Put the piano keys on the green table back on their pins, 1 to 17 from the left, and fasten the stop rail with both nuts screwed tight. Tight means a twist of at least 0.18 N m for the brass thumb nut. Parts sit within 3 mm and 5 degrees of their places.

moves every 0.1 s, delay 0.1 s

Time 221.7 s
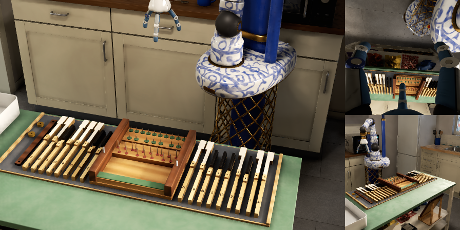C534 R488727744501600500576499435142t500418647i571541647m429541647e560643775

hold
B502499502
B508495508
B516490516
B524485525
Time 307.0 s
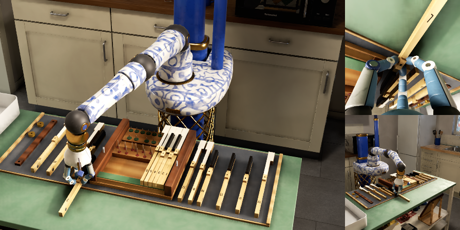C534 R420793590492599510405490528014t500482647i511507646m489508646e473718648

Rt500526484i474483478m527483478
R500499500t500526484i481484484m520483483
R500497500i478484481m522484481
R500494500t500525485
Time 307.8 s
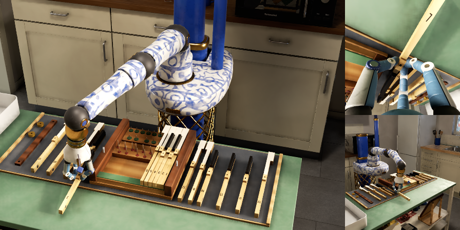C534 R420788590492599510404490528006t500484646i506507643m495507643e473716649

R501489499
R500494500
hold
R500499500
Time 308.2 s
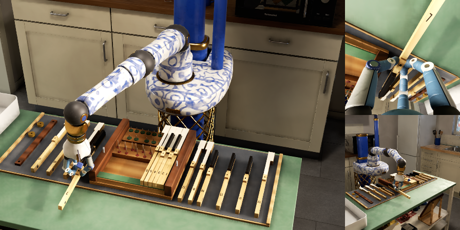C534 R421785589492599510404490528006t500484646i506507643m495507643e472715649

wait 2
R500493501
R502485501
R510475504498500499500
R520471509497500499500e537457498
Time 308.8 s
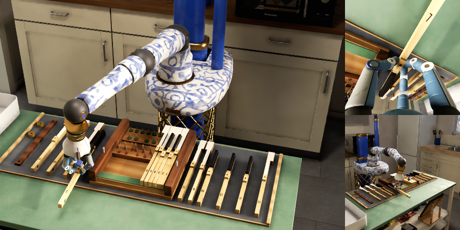C534 R421781589492599510404490528006t500484646i506507643m495507643e475709649

R533476515496500498500
R543485520496501498500
R548494523495501498500
R550497524495501498500
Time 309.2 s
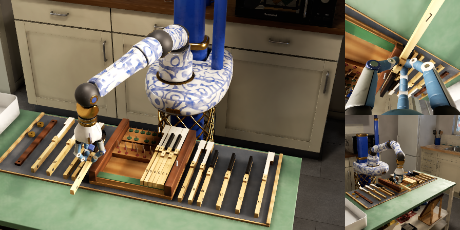C534 R433773595495600504404494529006t500484646i506507643m495507643e491693650

R550499524495501497500
R550500523495501497500
R549500522495500497500
R549500522496500497500
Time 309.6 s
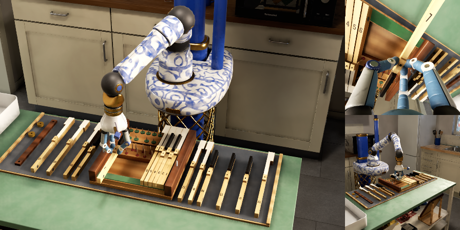C534 R456773605498600494405500530006t500484646i506507643m495507643e511673662

R545500521497501497500e525478525
R541501519497501498500
R534502515498500499500
R527504512498500499500
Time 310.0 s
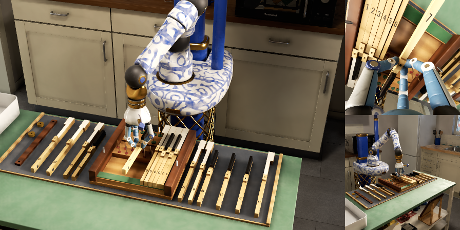C534 R473773613501599489405504531006t500484646i506507643m495507643e518666670

R518506508
R510507504
R504505502501500499500
hold
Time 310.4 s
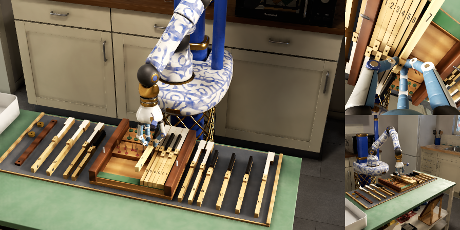C534 R481775616501599488405505531006t500484646i506507643m495507643e522663674

hold
hold
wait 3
R499501500500500501500
R499503500
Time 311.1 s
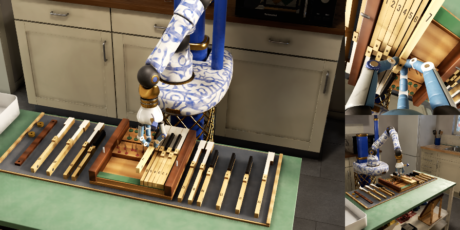C534 R481776617502599488405506531006t500484646i506507643m495507643e522664674

R500504500500499501500
R500505500
R500505500499500501500
R500505500
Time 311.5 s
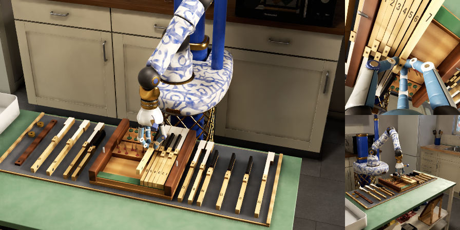C534 R481778617501599488405504530006t500484646i506507643m495507643e522664673

R500505500t500524486
R500505500
R500505500
R500505500
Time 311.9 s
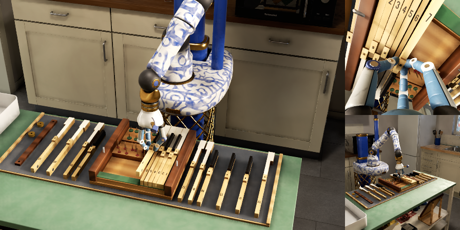C534 R481780616500599488405504530006t500484646i506507643m495507643e522665672

R500505500
R500505500
R500504501
hold
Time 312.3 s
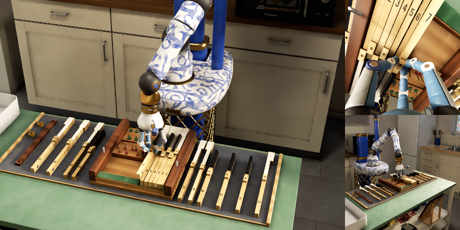C534 R481782616500599488405504530006t500484646i506507643m495507643e521666671

R500500500
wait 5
R500499500
R500498500
hold
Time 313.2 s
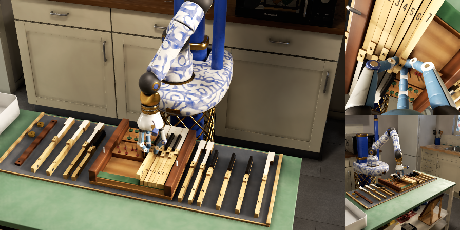C534 R481782616500599488405504530006t500484646i506507643m495507643e521666671

Rt500519490i483488487m516487487
Rt500507497i494495496m506495496
Rt500499500i501500500m499500500
Rt500499500i501501500m499501500
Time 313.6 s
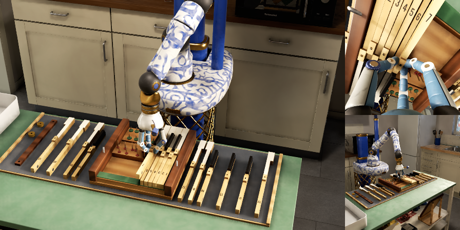C534 R481782616500599488405504530007t500484646i506507643m495507643e521666671

Rt500499500i501501500m499501500
Rt500499499i501501499m498501499
Rt500495499i506503500m493503500
Rt500493500i509503502m490503502
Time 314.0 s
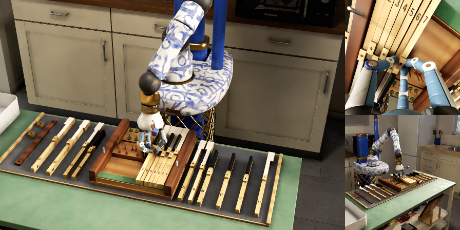C534 R481782616500599487405504530013t500481646i508509643m492509643e521666671

Rt500496501i510503503m490502503
Rm490501503
R500500501t500501500i504501501m490501503
Rm489500503
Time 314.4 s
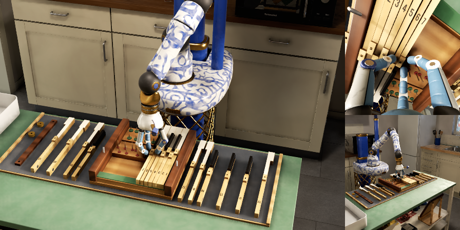C534 R481781616500599487405504530027t500476647i518512646m486512645e521666671

Ri502500500m489500503
Rm489499503
Rm488499503
R502499501t500502500i498499500m495497502
R503493501t500503499i497498499m500496499
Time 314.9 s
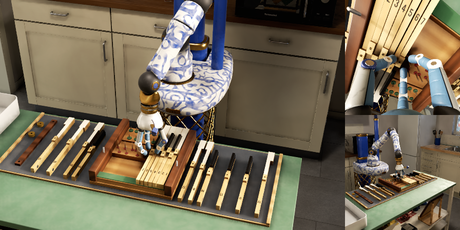C534 R481781616500599487405504530030t500477646i520512646m483514646e521666671

R507486500t500508497i490494496m509491496
R521483497501500499500t500514494i483490491m516487490
R535485493502500500500t500513494i484491491m516489491
R548491490504500500500t500494503i507504504m492504504
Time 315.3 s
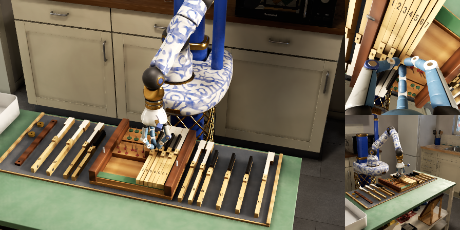C534 R489775615501599489405504530000t500490641i507503640m494503640e526664675

R555496489505499500500
R557499488506499499500m489507506
R556501488506499499500
R552506489506499499500e526519496
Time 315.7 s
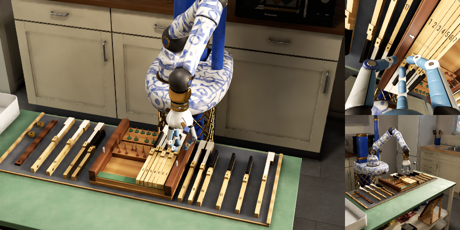C534 R512774611501600497404502529024t500479646i517510646m483510646e537668676

R545512491504499500500
R529521494
R513526498501500499500
R503523499
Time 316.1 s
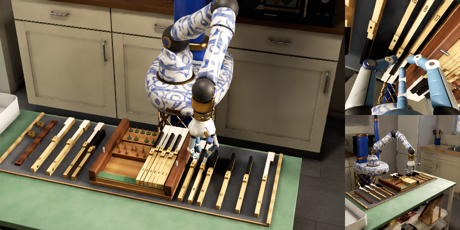C534 R525782608501600501404500529025t500479646i517510646m482510647e544676673

R500515500
R499507500
R499502500
R500500500
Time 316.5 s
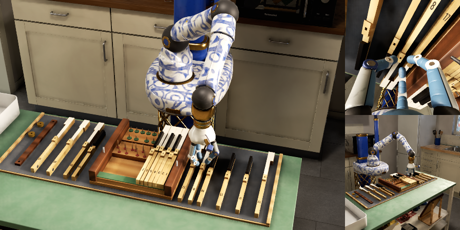C534 R525786608501600502404501529025t500479646i518510646m482510647e544678671

hold
hold
hold
R500503500
R500507500
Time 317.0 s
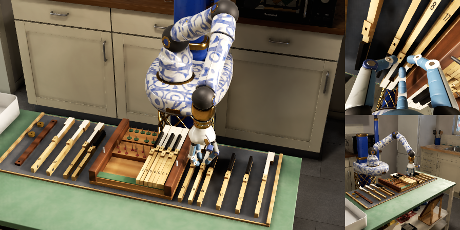C534 R525787608501600501404501529025t500479646i518510646m482510647e544678671

R500510500
R500511500
R500510500499500500500
R500508500
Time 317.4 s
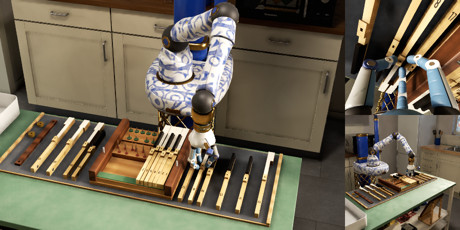C534 R525791608501600501404501529025t500479646i518510646m482510647e544679670

hold
hold
hold
Rt500505500i496498500m504498500
Rt500510500i492496500
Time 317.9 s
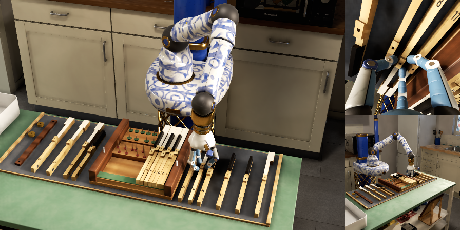C534 R525792608501600501404501529025t500479646i517510646m482510647e545680669

Rt500504500i496498500m505498500
Ri500499499m502499499
Rt500509495i490492493m512492493
Rt500519489i479486485m522486485
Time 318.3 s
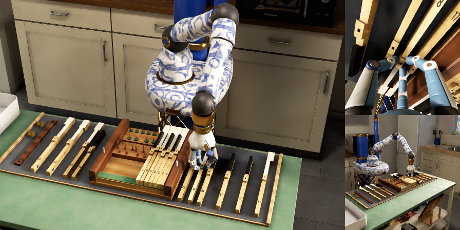C534 R525792608501600501404501529015t500483647i512508645m488508646e545680669

Rt500525484i473483479m526483479
Rt500526484i481484485m517484485
R500498500i479484482m520484482
R500496500t500524485
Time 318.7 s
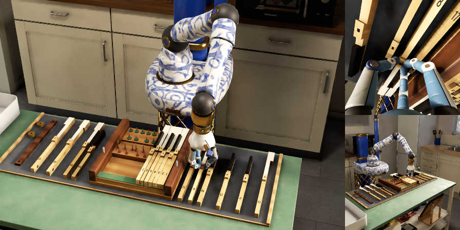C534 R525792608501600501404501529006t500485646i506507643m495507643e545680669

R500492500
R500487500
R500483501t500524486
R500483501
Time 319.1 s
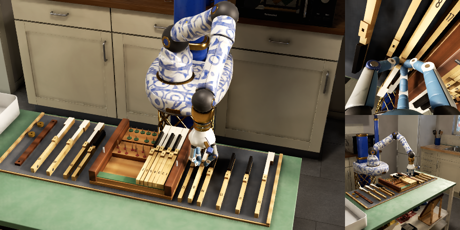C534 R525788608501600500404501529006t500485646i505507643m495507643e544678671

R500486500
R499491499
hold
R500498500
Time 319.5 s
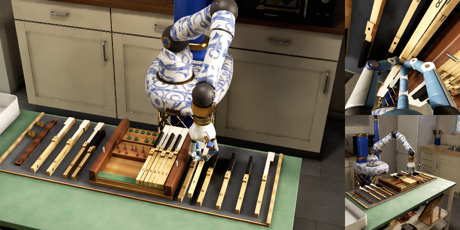C534 R525783608501600501404501529006t500485646i505507643m495507643e544676673

hold
hold
hold
R499494500
R498486501
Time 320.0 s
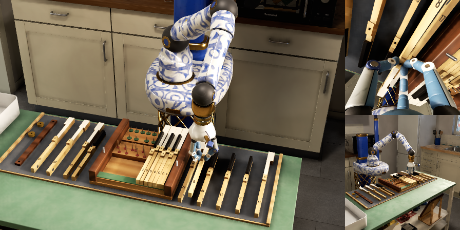C534 R525783608501600501404501529006t500485646i505507643m495507643e544675673

R493476503
R485470506499500500500
R473471509498500500500e489481513
R462476512498500500500
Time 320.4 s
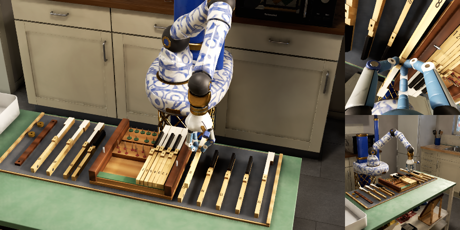C534 R519772610502600499404502529006t500485646i505507643m495507643e540668678

R456484515498500500500
R452492516498500500500
R451498516
R452501515498500500500
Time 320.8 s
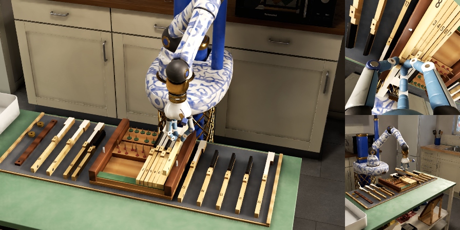C534 R502767615502600496404503529006t500485646i505507643m495507643e533663680

R456503515
R462505514
R470508510499500501500
R477510507
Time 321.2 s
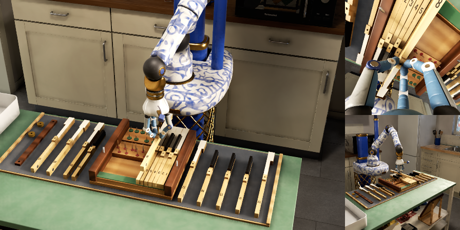C534 R485769621503600494404504529006t500485646i505507643m495507643e524660679

R486510505
R493509502e499505494
Re502503496
hold
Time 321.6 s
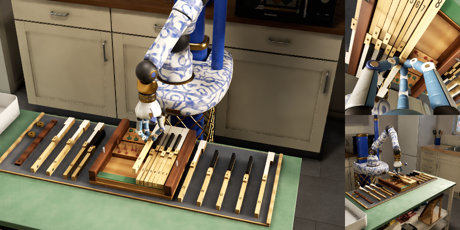C534 R480773623502600493404504529006t500485646i505507643m495507643e521661676

hold
hold
R500500500
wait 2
R500501501499500500500
R500502501
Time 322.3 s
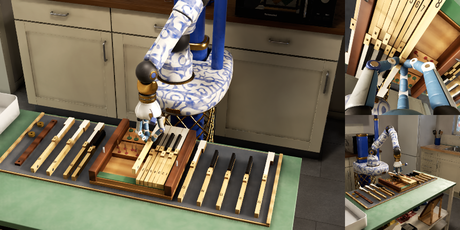C534 R480773623502600493404504529006t500485646i505507643m495507643e521661676

R500504501
R500505501
R500505500
R500505500
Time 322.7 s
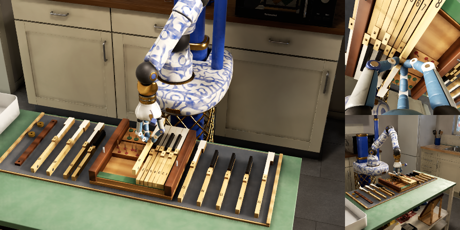C534 R480775623502600493404504529006t500485646i505507643m495507643e521662675

R500505500
R500505500499500500500
R500505500
R500505500
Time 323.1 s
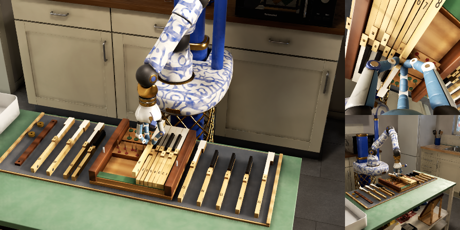C534 R480778623502600492404504529006t500485646i505507643m495507643e520663674

R500505500
R500505500
R500505500
R500505500
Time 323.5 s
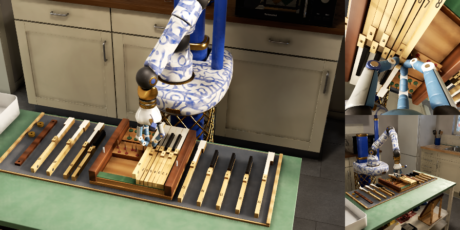C534 R480780623502600492404504529006t500485646i505507643m495507643e520663673

R500505500
R500504500
R500503500
hold
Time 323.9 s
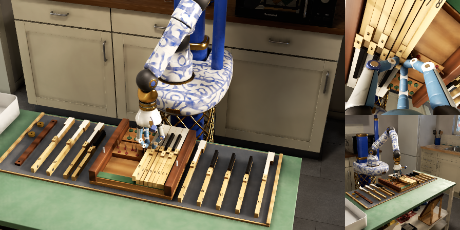C534 R480782623502600492404504529006t500485646i505507643m495507643e520664672

hold
hold
Rt500513494i489491492m511491492
Rt500501500i499500500m501500500
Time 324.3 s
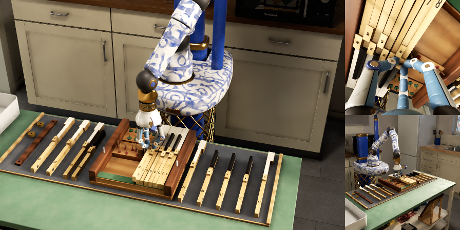C534 R480782623502600492404504529006t500485646i505507643m495507643e520664672

Rt500499500i501500500m499500500
Rt500499500i501501500m499501500
Rt500498499i501500499m499500499
Rt500497499i502501499m498500499
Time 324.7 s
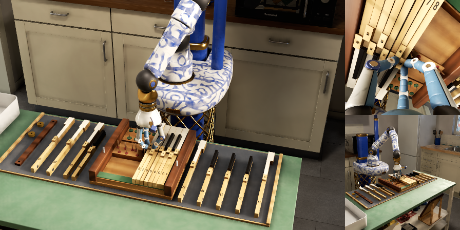C534 R480782623502600492404504529011t500483646i507509644m493509643e519664672

Rt500494500i509503501m491502501
Rt500492501i512503503m488503503
Rt500491502i510502503
Rt500491502m494501502
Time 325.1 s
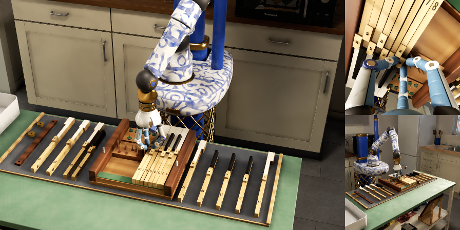C534 R479782623502600492404504529023t500480645i516512645m484511645e519664672

R502497500t500491503i505500502
R503490499t500490503i505500502m499500501
R510482496t500497502i503499501
R522479491t500505498i494495497m507496497
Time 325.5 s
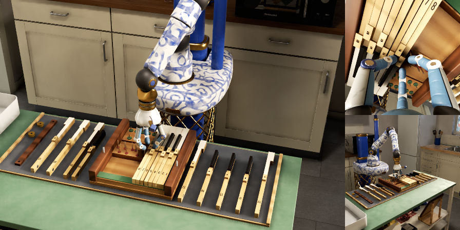C534 R480779623502600492404504529032t500474646i520512647m480512646e521663674

R535482486501500500500t500517494i482489491m518490491
R545490482502500500500t500523489i473485483m526485483
R550498480t500498502i505503503m495503503e529511501
R552500479502500500500t500490506
